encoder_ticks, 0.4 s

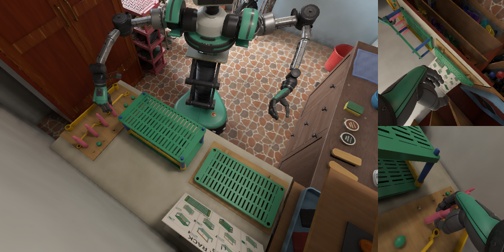R joints 84 74 -80 79 91 -50 -7, 583 -465 928, 1 0 -100, 99 17 1, 15, tips 15 30 124, 24 61 125, 6 61 125, -9 40 58, -21 41 53. L joints 65 115 -77 123 3 6 -12, 477 458 1014, 91 36 -19, -29 90 33, 34, tips 15 -23 125, 21 -71 125, 4 -71 125, -12 -72 122, -27 -74 109. Torso joints 242. Base. Camera 1047 100 1820, -45 -10 -89, -22 97 1
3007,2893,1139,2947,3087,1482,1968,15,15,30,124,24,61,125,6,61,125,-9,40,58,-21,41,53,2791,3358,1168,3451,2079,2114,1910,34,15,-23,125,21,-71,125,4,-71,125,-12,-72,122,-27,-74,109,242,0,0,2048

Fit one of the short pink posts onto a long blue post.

3087,2889,1194,2952,3073,1349,1986,1,17,45,120,23,52,123,6,55,122,-10,41,57,-21,41,51,2792,3358,1167,3450,2079,2114,1910,33,15,-23,125,21,-72,125,4,-71,125,-12,-71,122,-27,-74,109,242,0,0,2048
